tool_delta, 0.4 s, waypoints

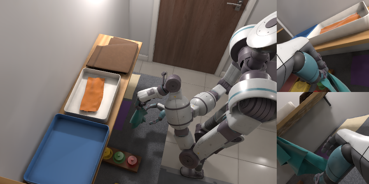R 116 1374 774, -85 28 -44, -46 0 89, 70, tips 21 13 153, 29 103 154, 6 104 154. L 53 1184 743, -26 96 -4, 91 26 31, 0, tips 20 -47 153, 29 -58 153, 6 -61 153. Base. Camera 1522, 3 82 58, 100 -4 0

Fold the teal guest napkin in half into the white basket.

R499503523498501500501t499499500i500500500m500500500 L500500500t505472489i499517492m501508496 B500500500
